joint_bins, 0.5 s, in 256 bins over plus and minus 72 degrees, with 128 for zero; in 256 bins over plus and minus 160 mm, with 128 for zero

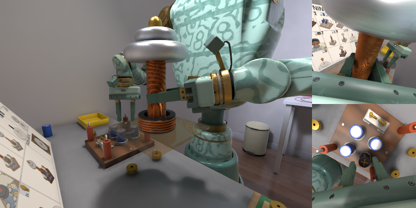R joints 16 25 -36 115 73 -124 39, 362 -151 868, 9 10 -99, 76 -65 0, 41. L joints 13 52 -51 121 33 -3 7, 391 83 987, 57 -81 -17, -82 -57 -1, 42. Torso joints 407. Base. Camera 589 339 1046, -59 -77 -23, -79 61 -2

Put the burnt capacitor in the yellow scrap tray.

125 127 126 121 117 141 118 75 128 128 128 128 128 128 128 74 128 128 128 128
